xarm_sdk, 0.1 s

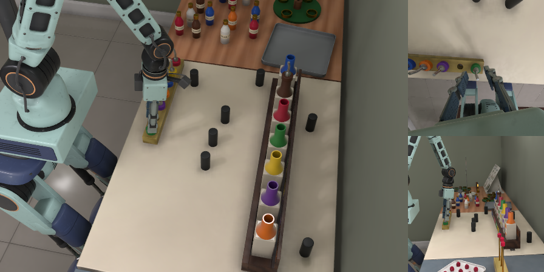R 271 114 862, -12 -4 -99, 34 -94 -1, 48. Base. Camera 606 -750 1903, -13 62 -77, 98 20 0
arm.set_servo_cartesian([271.2, 114.0, 862.1, -179.5, 7.4, 20.1])
arm.set_gripper_position(294)
base.move(0.0, 0.0, 0.0)

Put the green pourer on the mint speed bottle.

arm.set_servo_cartesian([270.2, 113.8, 841.1, -179.6, 7.2, 20.1])
